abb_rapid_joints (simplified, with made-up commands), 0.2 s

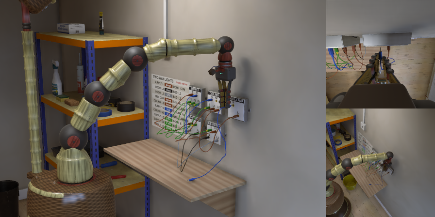R joints 44 30 9 50 1 89 -23, 551 -491 381, 4 -3 -100, -35 -94 1, 10. Torso joints 194. Base. Camera -1266 -1382 854, 80 55 -24, 57 -82 0
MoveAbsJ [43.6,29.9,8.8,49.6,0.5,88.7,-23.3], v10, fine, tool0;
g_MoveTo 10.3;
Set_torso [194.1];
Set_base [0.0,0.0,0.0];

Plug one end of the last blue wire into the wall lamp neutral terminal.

MoveAbsJ [43.6,29.8,8.8,49.7,0.5,88.6,-23.3], v10, fine, tool0;
g_MoveTo 0.3;
